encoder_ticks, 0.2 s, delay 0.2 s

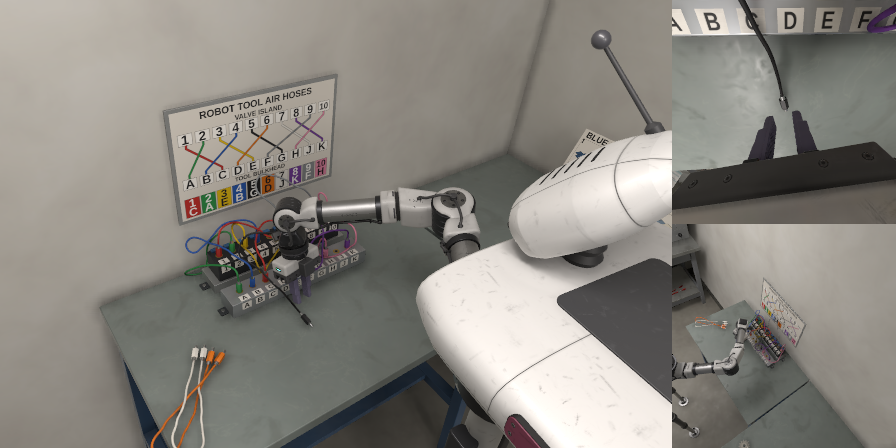R joints 32 101 -100 93 -72 89 39, 727 114 85, -19 -8 -98, 34 -94 1, 24. Torso joints 620. Base. Camera -142 542 1025, 69 -41 -60, -47 -88 6
2408,3199,906,3107,1230,3060,2490,24,620,0,0,2048

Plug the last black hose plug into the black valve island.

2370,3154,862,3044,1249,3092,2476,24,620,0,0,2048
